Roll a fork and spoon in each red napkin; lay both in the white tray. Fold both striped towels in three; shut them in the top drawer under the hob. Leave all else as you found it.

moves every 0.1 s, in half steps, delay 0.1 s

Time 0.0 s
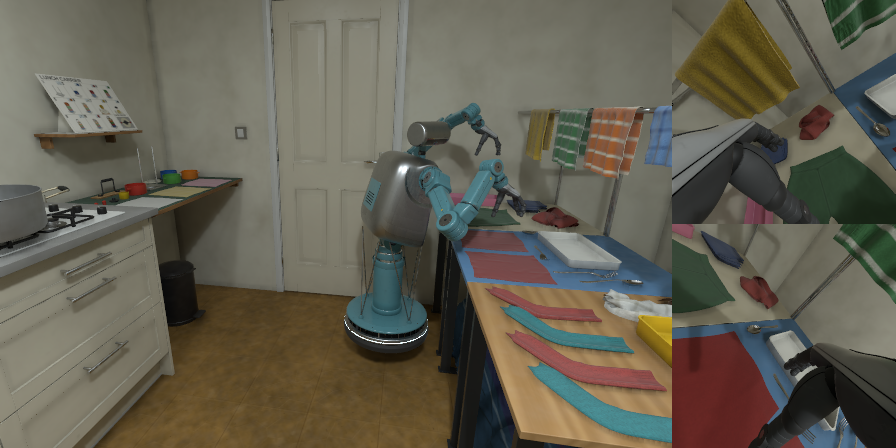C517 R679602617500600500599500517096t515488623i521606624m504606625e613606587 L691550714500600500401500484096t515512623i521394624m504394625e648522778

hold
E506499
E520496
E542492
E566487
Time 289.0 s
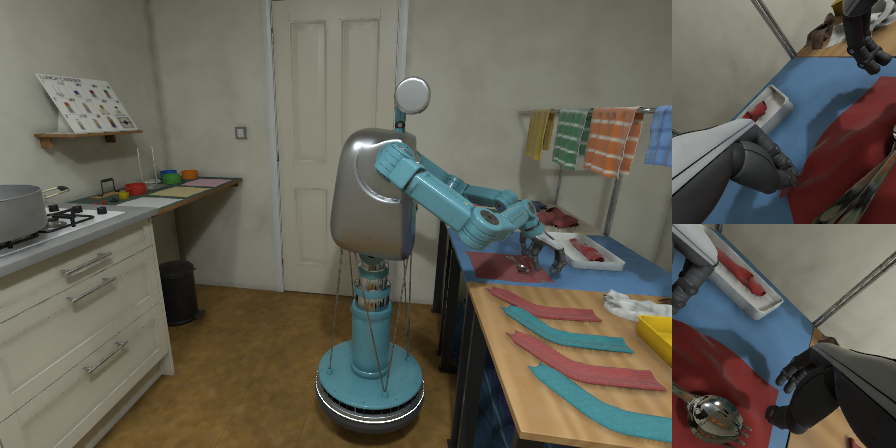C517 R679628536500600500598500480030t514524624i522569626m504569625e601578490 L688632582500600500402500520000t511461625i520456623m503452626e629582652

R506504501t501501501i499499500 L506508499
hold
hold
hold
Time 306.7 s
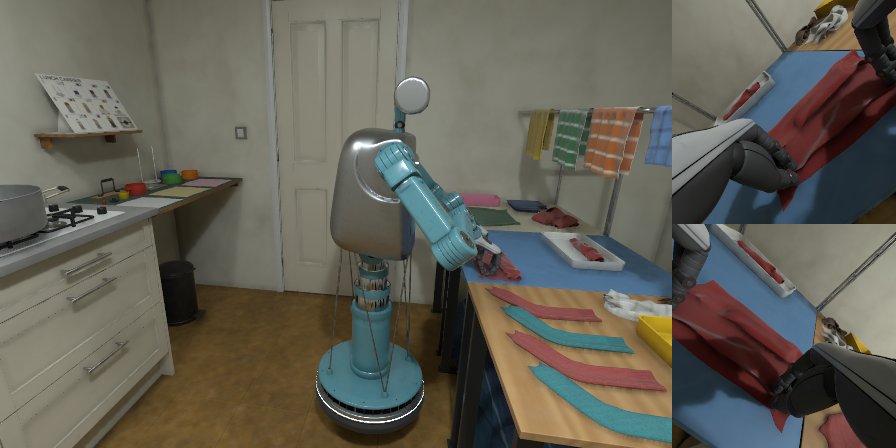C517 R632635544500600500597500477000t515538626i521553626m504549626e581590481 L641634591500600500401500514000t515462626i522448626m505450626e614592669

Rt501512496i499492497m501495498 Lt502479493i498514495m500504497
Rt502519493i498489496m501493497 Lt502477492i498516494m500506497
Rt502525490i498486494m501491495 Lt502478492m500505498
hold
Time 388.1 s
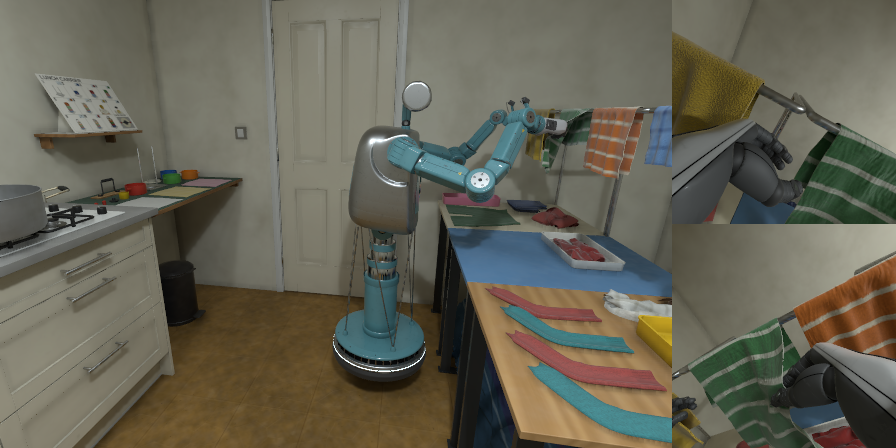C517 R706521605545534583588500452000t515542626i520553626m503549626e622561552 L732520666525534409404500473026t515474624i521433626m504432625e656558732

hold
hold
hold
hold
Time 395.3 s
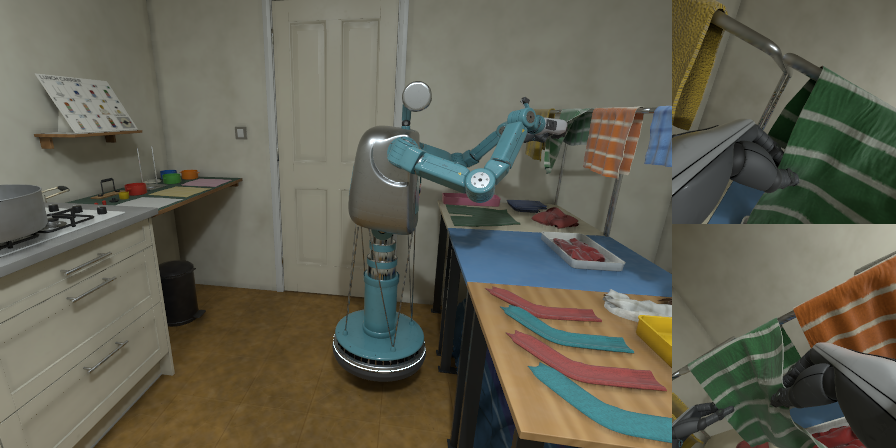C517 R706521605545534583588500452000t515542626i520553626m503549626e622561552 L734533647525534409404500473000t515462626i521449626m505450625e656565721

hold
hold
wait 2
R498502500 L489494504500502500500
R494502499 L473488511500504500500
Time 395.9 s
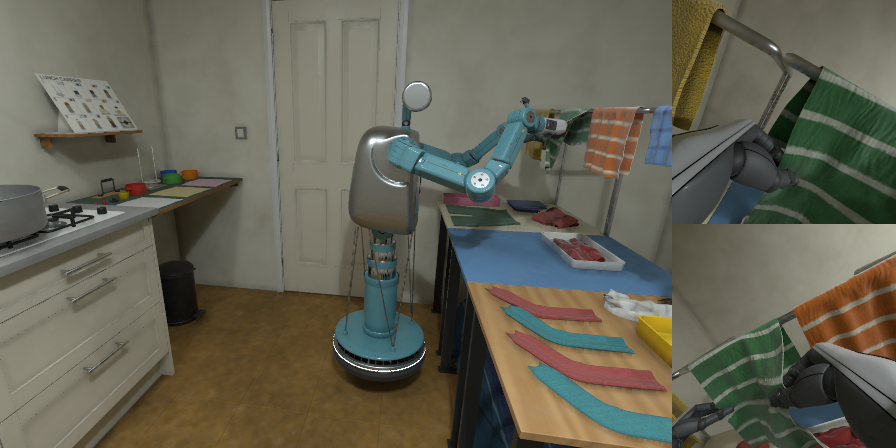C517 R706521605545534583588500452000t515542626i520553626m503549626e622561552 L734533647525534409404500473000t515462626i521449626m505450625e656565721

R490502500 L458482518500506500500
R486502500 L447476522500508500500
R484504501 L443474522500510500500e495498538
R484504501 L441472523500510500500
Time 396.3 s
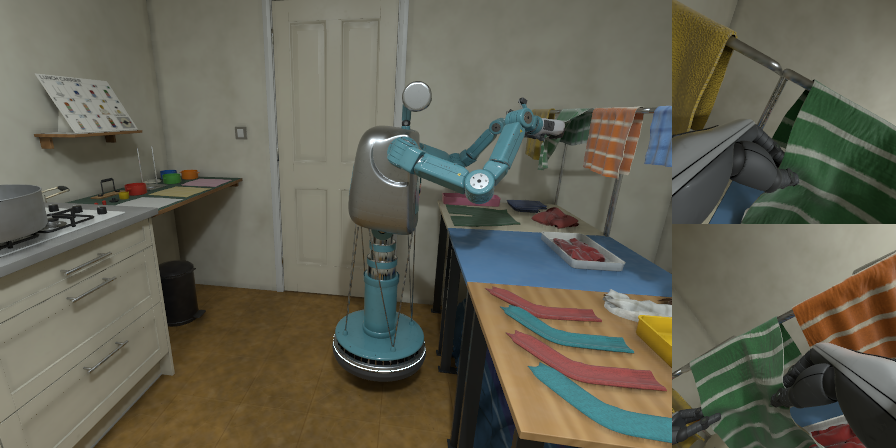C517 R704521605545534583588500452000t515542626i520553626m503549626e621561551 L725529651521534408402500478000t515462626i521449626m505450625e655566726

R486502500 L441472523500510500500
R486502500 L443474522500510502500
R488502500 L455480518500508502500
R492502501 L468486512500506500500
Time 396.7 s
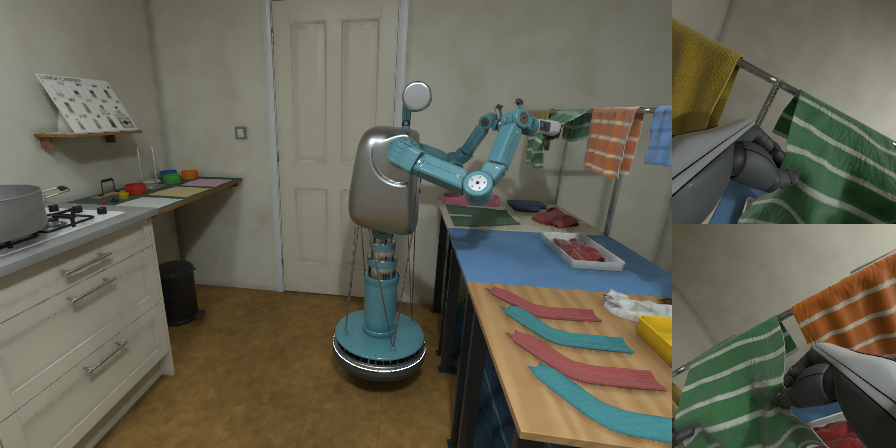C517 R700522606545534583588500452000t515542626i520553626m503549626e620563550 L712523656515534407401500484000t515462626i521449626m505450625e654565733

L483494507500504500500
hold
hold
hold
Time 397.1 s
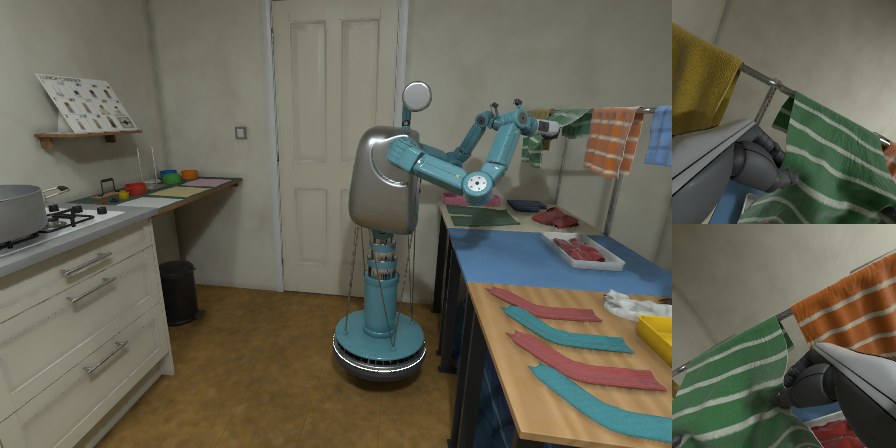C517 R700522606545534583588500452000t515542626i520553626m503549626e619563550 L709522657513534407401500486000t515462626i521449626m505450625e653565735

hold
hold
hold
hold
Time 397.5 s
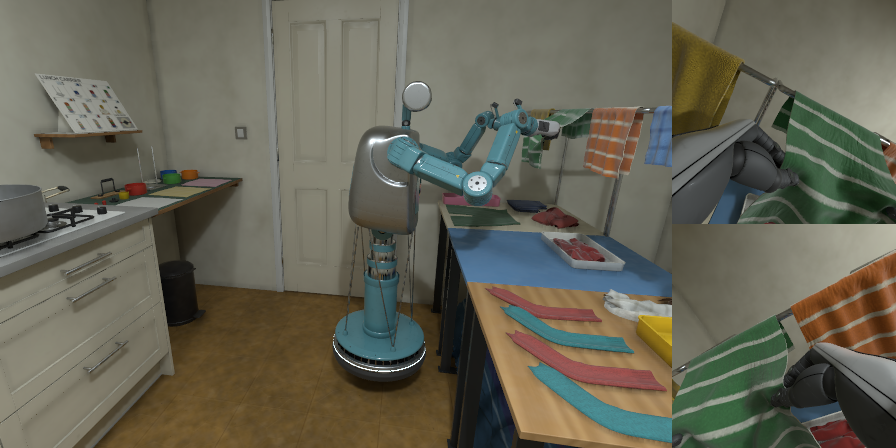C517 R700522606545534583588500452000t515542626i520553626m503549626e619563550 L709522657513534407401500486000t515462626i521449626m505450625e653565735

hold
hold
R486502502500498500500 L486500502
R470504505e485504484 L472502505500502500500
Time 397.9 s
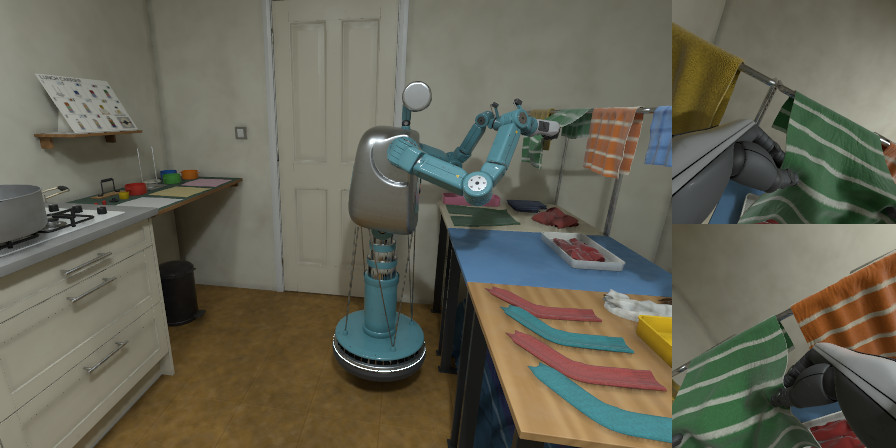C517 R700522606545534583588500453000t515542626i520553626m503549626e619563550 L709522657513534407401500486000t515462626i521449626m505450625e653565735

R454506506500498500500 L455506508500504500500
R443508508500496500500 L443508510
R437508511 L437510511500504500500
R437508511500496500500 L437508511500504500500
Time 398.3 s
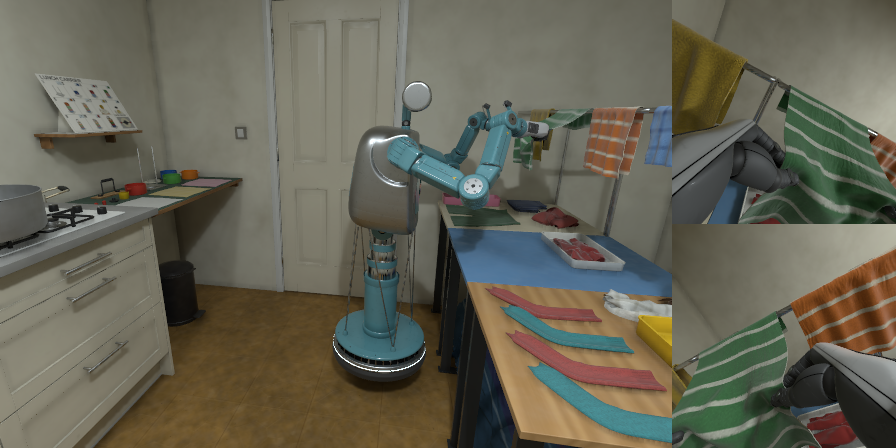C517 R689523607543534584589500454000t515542626i520553626m503549626e615565546 L699523659511534407401500488000t515462626i521449626m505450625e651568738

R437510511 L437508511500504500500
R439508511500496500500 L439508511500504500500
R451506509500496500500 L451508509
R465506506 L465506506502504502500
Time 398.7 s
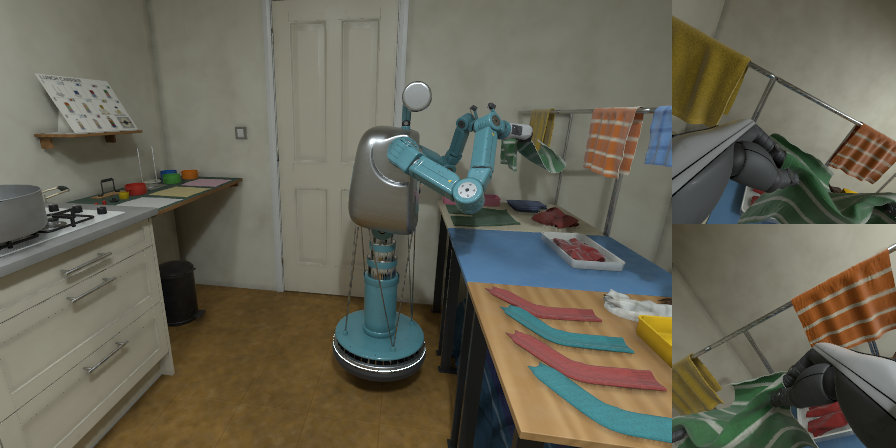C517 R676525610542534584590499456000t515542626i520553626m503549626e610567543 L686525661509534406400500490000t515462626i521449626m505450625e648571743

R482504503498498502500 L482502503
hold
R500500500500498500500 L500500500
hold
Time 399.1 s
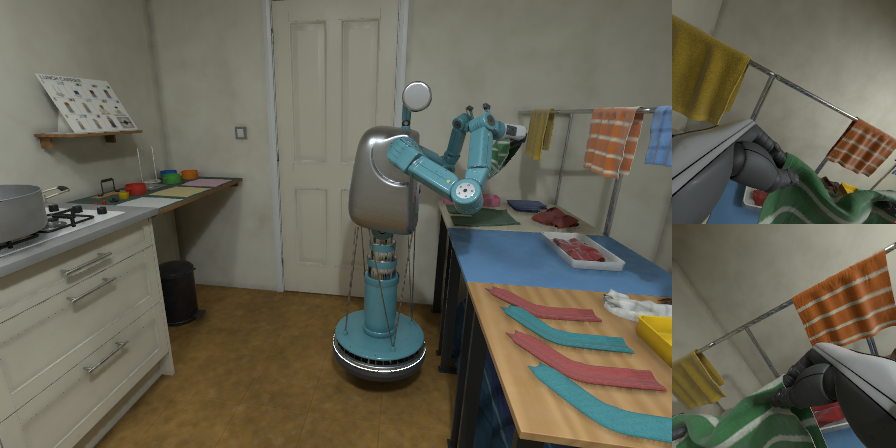C517 R673526610540535585590500457000t515542626i520553626m503549626e608568541 L682526662507535406400500492000t515462626i521449626m505450625e647571744

hold
hold
hold
hold
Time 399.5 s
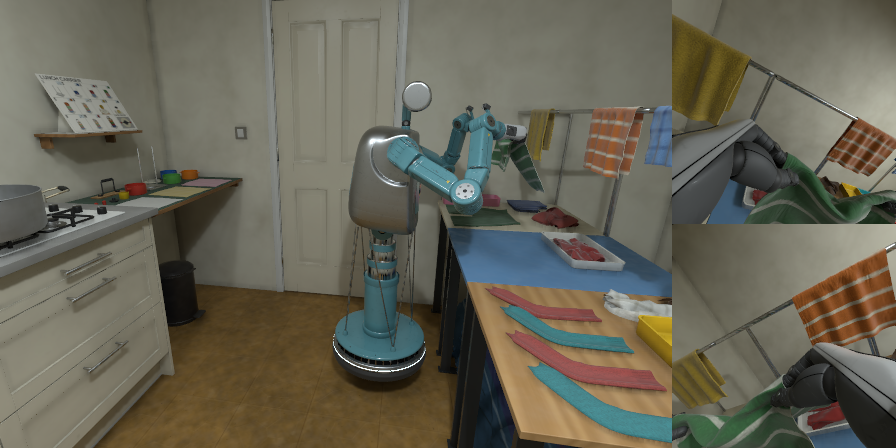C517 R673526610540534585590500457000t515542626i520553626m503549626e608568541 L682526662507535406400500492000t515462626i521449626m505450625e647571744

hold
hold
hold
hold
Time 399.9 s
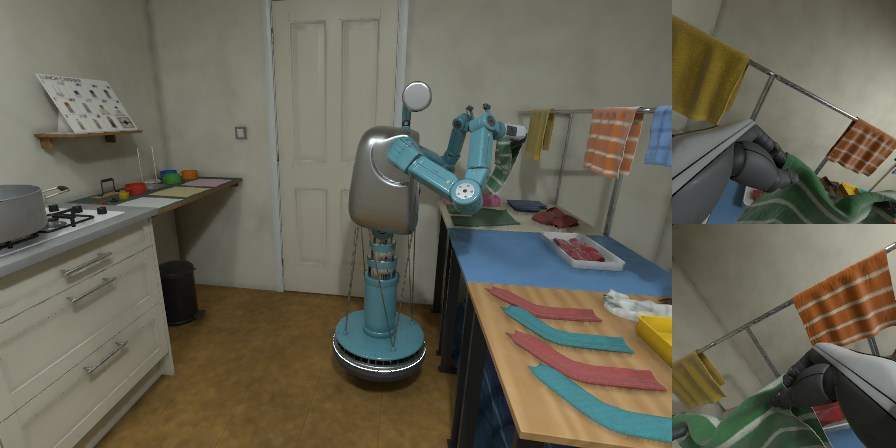C517 R673526610540534585590500457000t515542626i520553626m503549626e608568541 L682526662507535406400500492000t515462626i521449626m505450625e647571744

hold
hold
hold
hold
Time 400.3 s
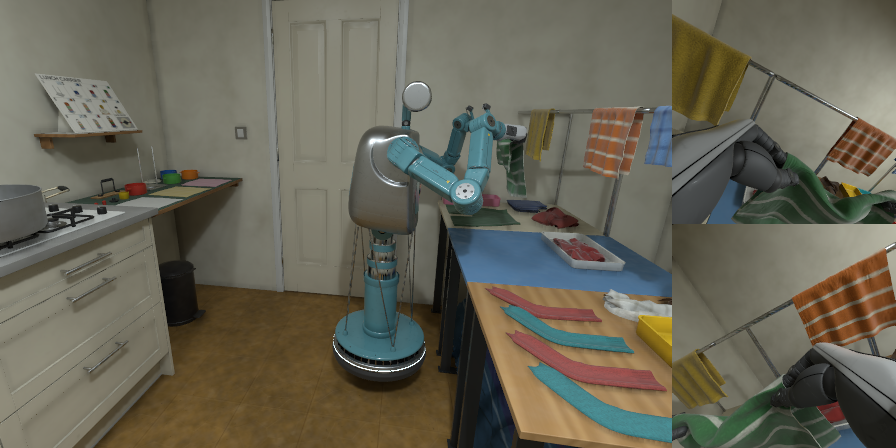C517 R673526610540534585590500457000t515542626i520553626m503549626e608568541 L682526662507535406400500492000t515462626i521449626m505450625e647571744

hold
hold
hold
hold
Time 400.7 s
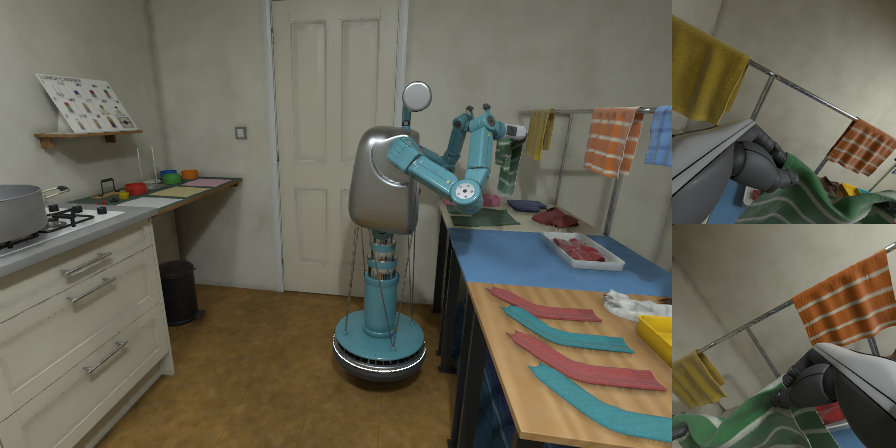C517 R673526610540534585590500457000t515542626i520553626m503549626e608568541 L682526662507535406400500492000t515462626i521449626m505450625e647571744

hold
hold
hold
hold
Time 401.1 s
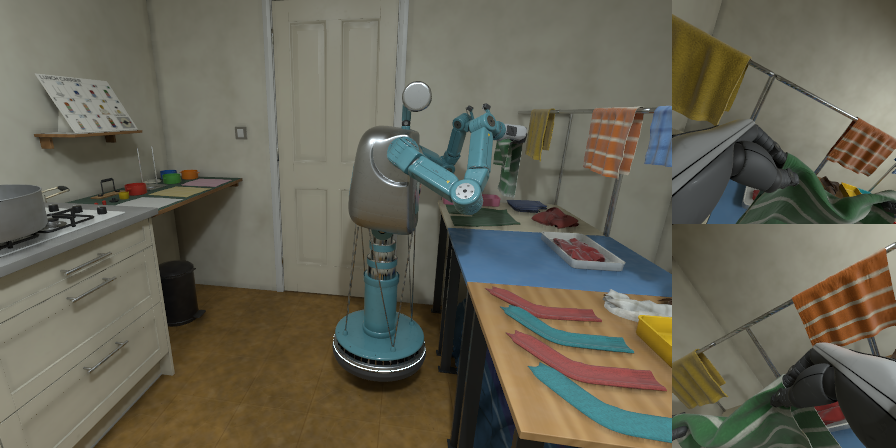C517 R673526610540534585590500457000t515542626i520553626m503549626e608568541 L682526662507535406400500492000t515462626i521449626m505450625e647571744

hold
hold
hold
hold
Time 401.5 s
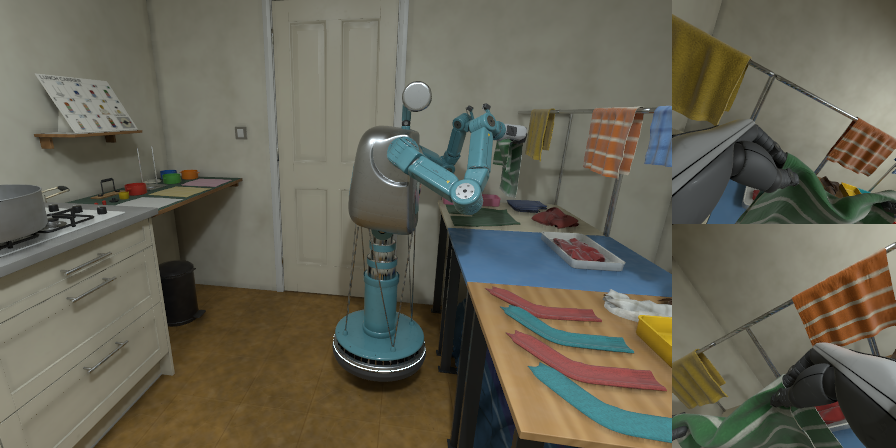C517 R673526610540534585590500457000t515542626i520553626m503549626e608568541 L682526662507535406400500492000t515462626i521449626m505450625e647571744

hold
hold
hold
hold
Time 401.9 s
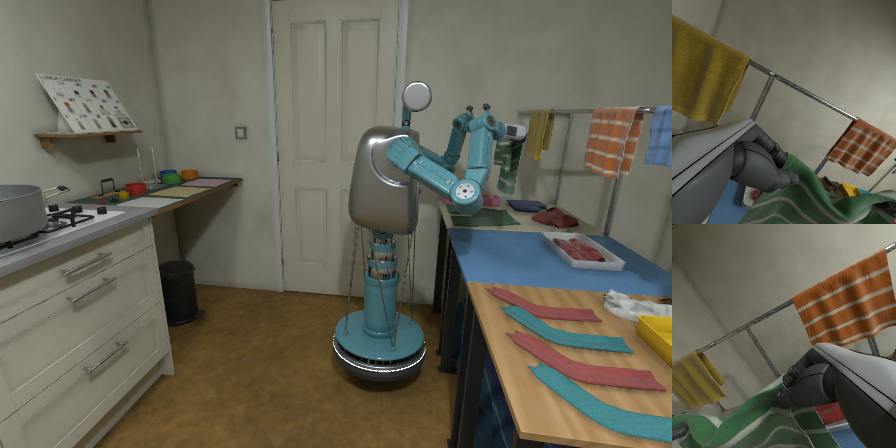C517 R673526610540534585590500457000t515542626i520553626m503549626e608568541 L682526662507535406400500492000t515462626i521449626m505450625e647571744

hold
hold
hold
hold
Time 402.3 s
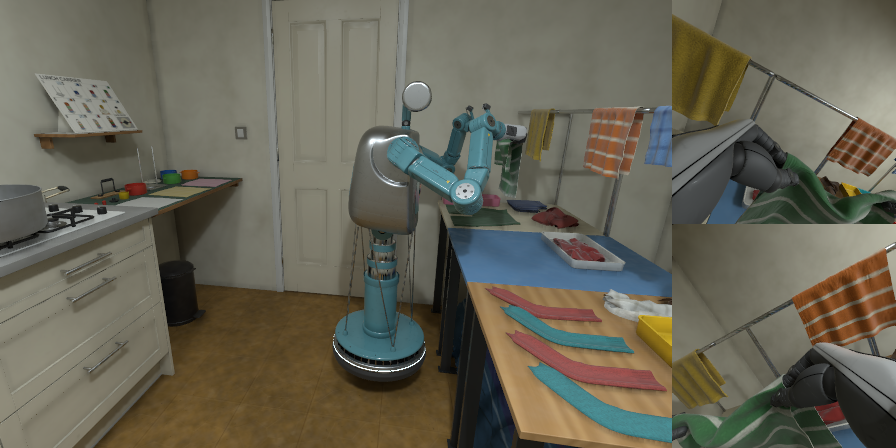C517 R673526610540534585590500457000t515542626i520553626m503549626e608568541 L682526662507535406400500492000t515462626i521449626m505450625e647571744

hold
hold
hold
hold
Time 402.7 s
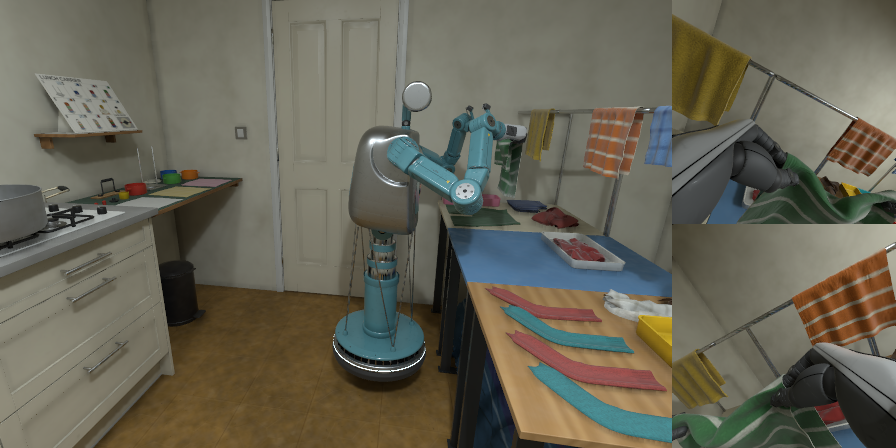C517 R673526610540534585590500457000t515542626i520553626m503549626e608568541 L682526662507535406400500492000t515462626i521449626m505450625e647571744

hold
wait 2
R500504500501500504500 L500506500500500502500
R500510500501500508500 L500512500501500506500
R500518498502500512500 L500518502502500512500
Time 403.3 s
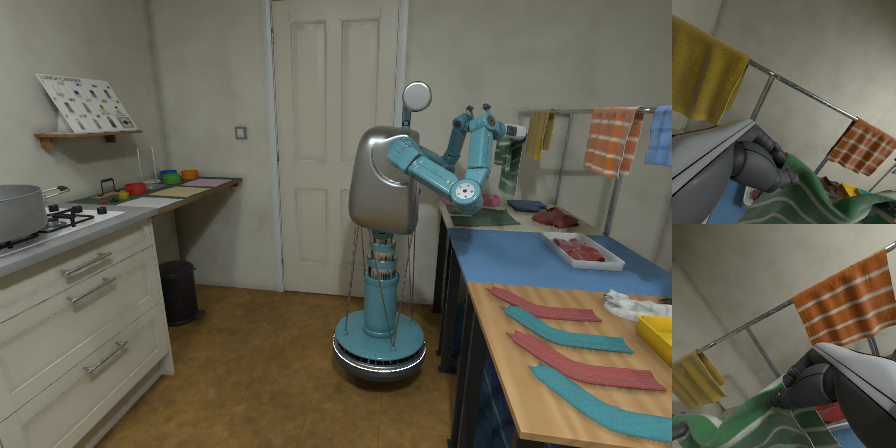C517 R673526610540535585590501457000t515542626i520553626m503549626e608568541 L682526662507535406400499492000t515462626i521449626m505450625e647572744

R500524498502500514500 L500524502503500516500
R500530498503500518500 L500530500503500518500
R500532498504500520500 L500532500504500520500
R500534498504500522500 L500532502504500522500
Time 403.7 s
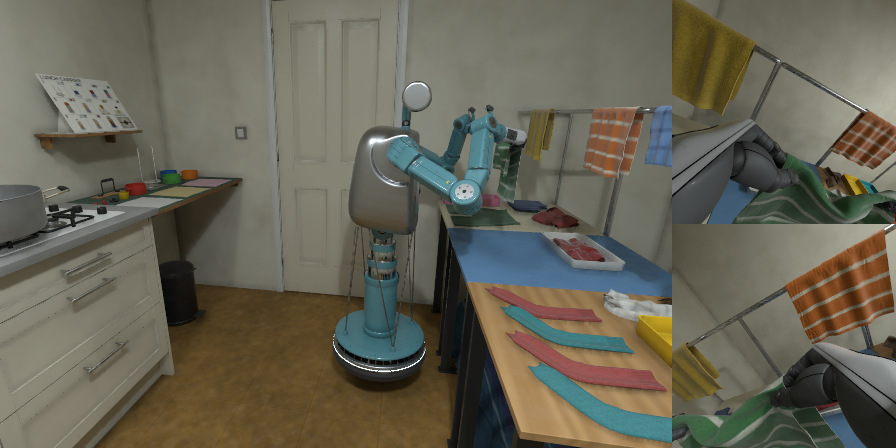C517 R672531610536537586590511457000t515542626i520553626m503549626e608568541 L682531662504537407401489492000t515462626i521449626m505450625e646572745

R500534498504500522500 L500532502504500522500
R500532498504500522500 L500534502504500522500
R500532500502500520500 L500534502504500522500
R500534500502500520500 L500532502504500520500
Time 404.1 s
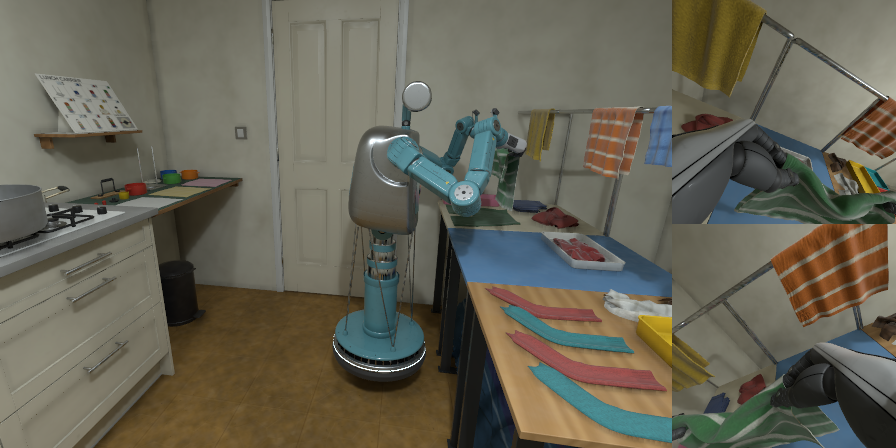C517 R672538610530539587587526458000t515542626i520553626m503549626e607569541 L682538663498539408404474491000t515462626i521449626m505450625e646573745

R500534498504500522500 L500532502504500520500
R500532498504500522500 L500534502504500522500
R500534498504500520500 L500534502506500521500
R500534498504500520500 L498534500505500519500
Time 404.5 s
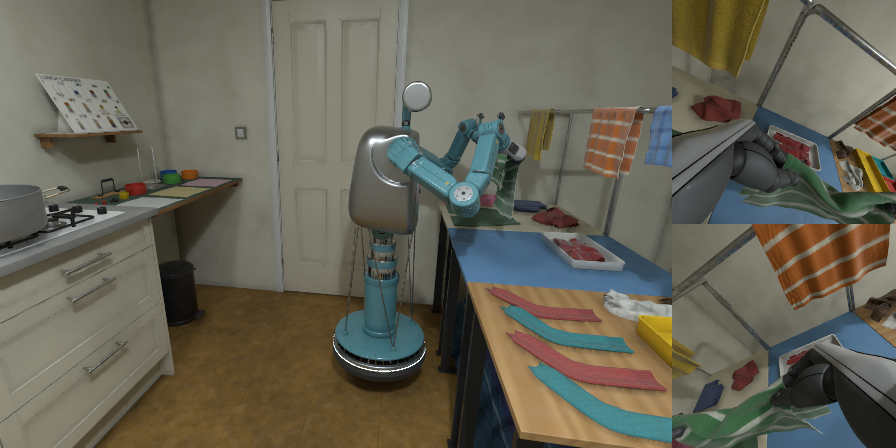C517 R672545609524541588582540459000t515542626i520553626m503549626e607570542 L682545663491541409409460490000t515462626i521449626m505450625e645575745

R500534498504500522500 L500534502504500520500
R500532498504500522500 L500532502504500520500
R500532500504500520500 L500532502504500522500
R500534498504500520500 L500534500504500522500
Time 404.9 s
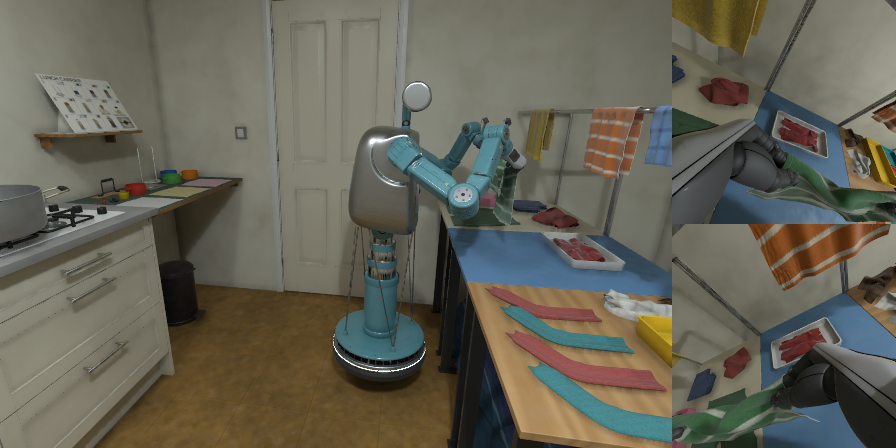C517 R671552609518542589575553460000t515542626i520553626m503549626e606572542 L681553664485542410416447489000t515462626i521449626m505450625e644576745

R500534498504500522500 L500534502504500520500
R502534498504500522500 L500534502504500520500
R500534500502500520500 L500534502504500522500
R500534498502500520500 L500534502506500521500
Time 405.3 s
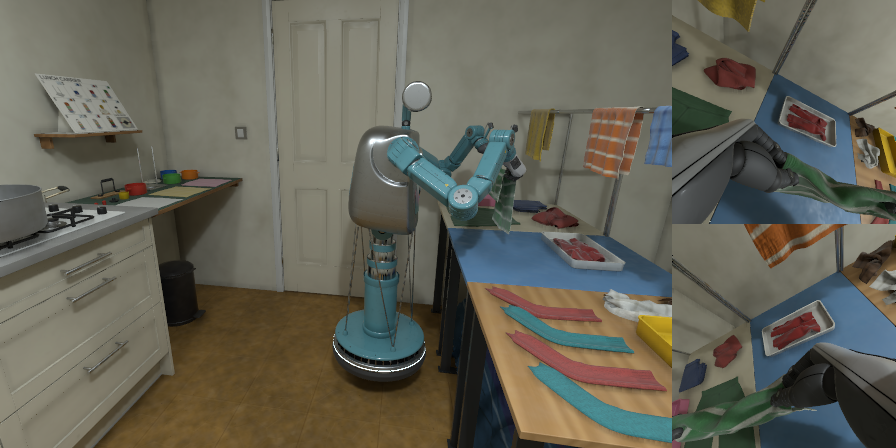C517 R671560609511541590566565462000t515542626i520553626m503549626e606573543 L681560664479541411425435488000t515462626i521449626m505450625e644577744

R500532498504500520500 L500532502505500519500
R500530498504500520500 L500530502503500518500
R500528498503500518500 L500528500503500516500
R500522500502500512500 L500522500502500514500
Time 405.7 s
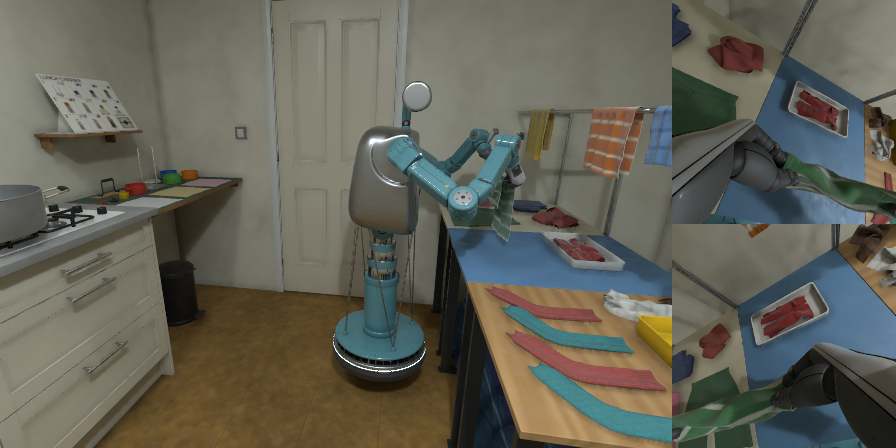C517 R671567609505541591555575464000t515542626i520553626m503549626e606574544 L681567664473541413435425486000t515462626i521449626m505450625e643579743

R500516500502500510500t502524491 L500516500502500510500
R500508500
hold
hold
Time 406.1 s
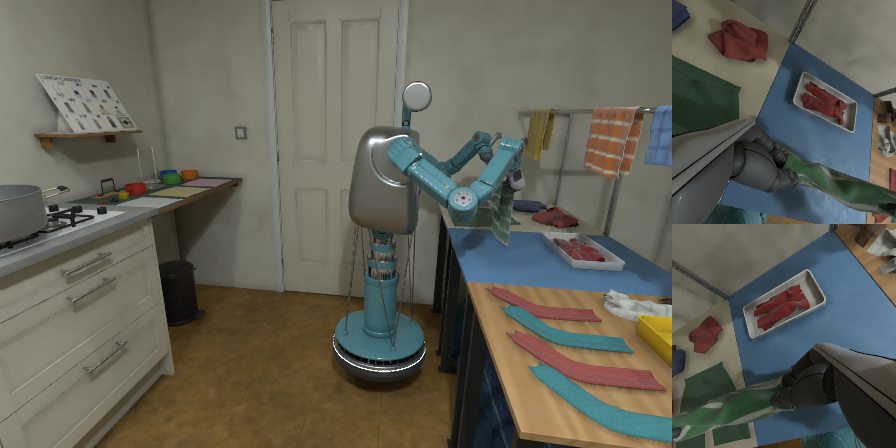C517 R671570609502540592550579465000t515542626i520553626m503549626e606575544 L681570664470539413441421485000t515462626i521449626m505450625e643579743

hold
hold
hold
hold
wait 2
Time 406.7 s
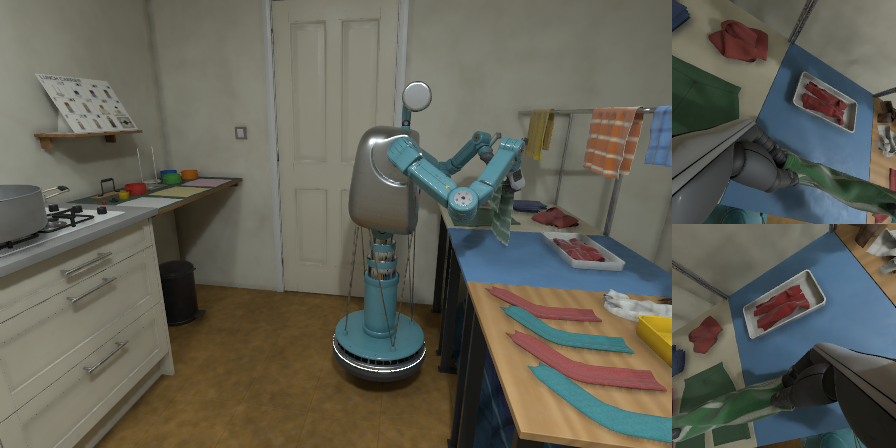C517 R671570609502540592550579465000t515542626i520553626m503549626e606575544 L681570664470540413441421485000t515462626i521449626m505450625e643579743

hold
hold
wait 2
L500502500
R504506497 L504506501
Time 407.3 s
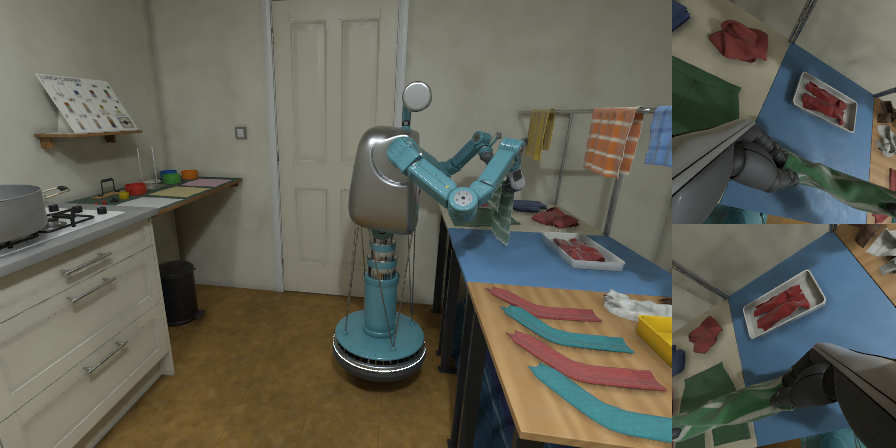C517 R671570609502540592550579465000t515542626i520553626m503549626e606575544 L681570664470540413441421485000t515462626i521449626m505450625e643579743

R506512497 L506512501
R509520496 L510518500
R513524496 L516524499
R519528495 L520528498
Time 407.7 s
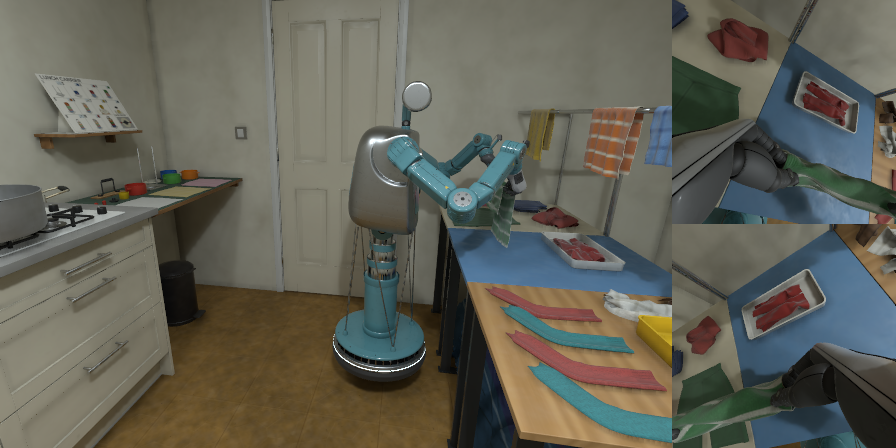C517 R672573608502540592550579465000t515542626i520553626m503549626e606576544 L683573664470540413441421485000t515462626i521449626m505450625e642580743

R524530496 L522530496
R526530495 L526530495
R526528495 L528530495
R527526493 L528528495
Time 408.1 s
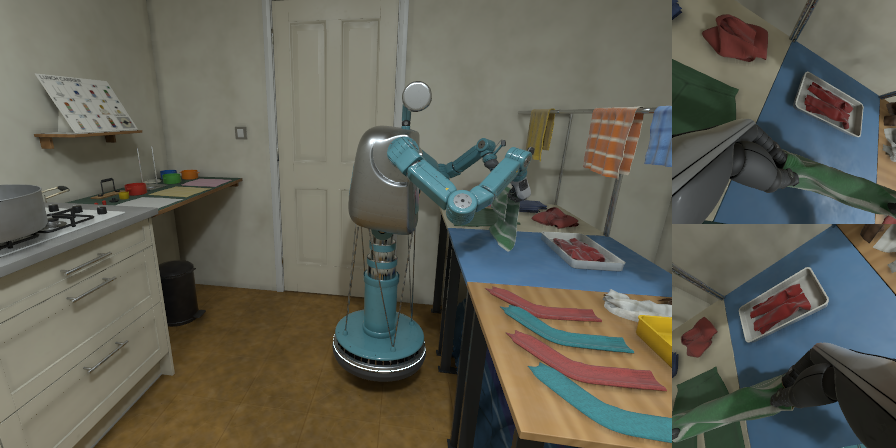C517 R677579607502540592550579465000t515542626i520553626m503549626e606578546 L688579664470539413441421485000t515462626i521449626m505450625e642582742

R528526495 L528526495
R528526495 L528524495
R530526495 L528524495500498500500
R530524495 L530524495
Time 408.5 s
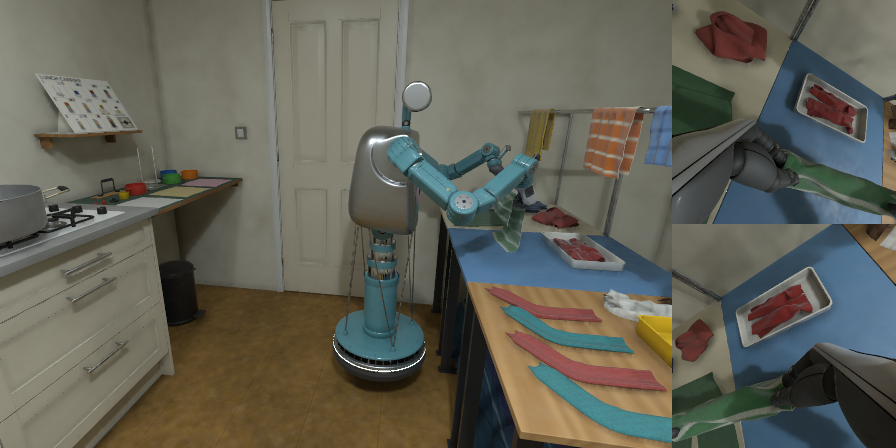C517 R683585606502540592550579465000t515542626i520553626m503549626e607579548 L694585662470539413441421485000t515462626i521449626m505450625e642582740

R530522495 L530524495
R529524493 L530524495
R530524495 L530524495
R530524495 L530524495
